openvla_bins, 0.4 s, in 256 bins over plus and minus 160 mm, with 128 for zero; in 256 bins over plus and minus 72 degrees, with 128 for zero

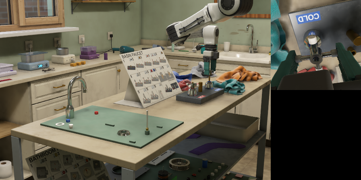R 426 -105 2195, 1 97 23, -59 19 -79, 71. Base. Camera 529, 0 -97 -23

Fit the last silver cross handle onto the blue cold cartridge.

128 129 130 128 128 128 177 128 128 128
